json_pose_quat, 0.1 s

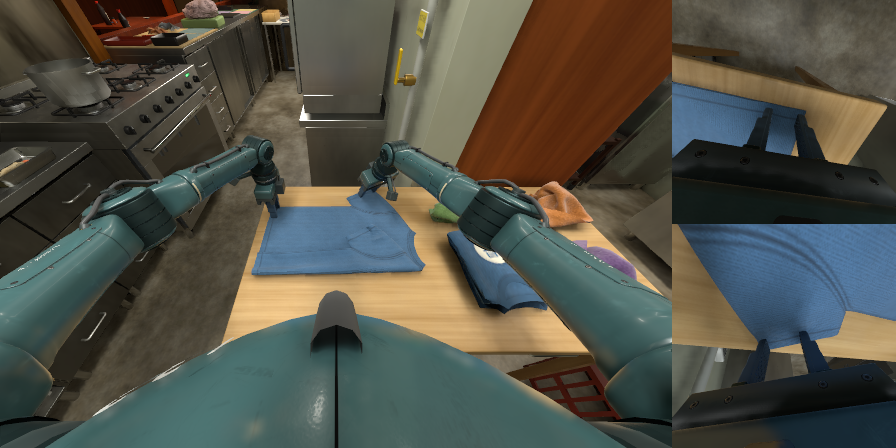R 696 -107 817, 37 21 -91, -49 87 0, 43. L 609 194 814, 0 0 -100, 100 0 0, 32. Base. Head 0 49. Camera 106 0 1318, 66 0 -75, 0 -100 0
{"right": {"position": [0.696, -0.107, 0.817], "rotation": [0.210, -0.249, 0.944, 0.056], "gripper": 0.043}, "left": {"position": [0.609, 0.194, 0.814], "rotation": [0.000, -0.709, -0.706, -0.002], "gripper": 0.032}, "base": [0.000, 0.000, 0.000], "head": [0.001, 0.851]}

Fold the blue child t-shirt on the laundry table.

{"right": {"position": [0.696, -0.107, 0.812], "rotation": [0.205, -0.249, 0.945, 0.057], "gripper": 0.037}, "left": {"position": [0.608, 0.194, 0.810], "rotation": [0.000, -0.708, -0.706, -0.001], "gripper": 0.028}, "head": [0.002, 0.851]}
